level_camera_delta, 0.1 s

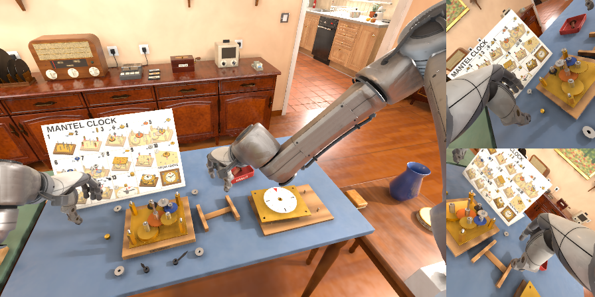R -11 480 461, -2 100 3, -59 -4 81, 32, tips 13 18 135, 17 85 137, 6 47 85, -11 43 74. L -360 479 365, 0 100 0, -6 0 -100, 60, tips 12 -12 134, 25 -89 136, 6 -89 136, -11 -89 131. Base. Camera 638, 0 61 79, 100 0 0

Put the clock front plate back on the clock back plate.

R500500500500500500555t496474499i506524499m498549549r498539555 L500500500500500500501t500501500i500501500m500500500r500500500 B500500500
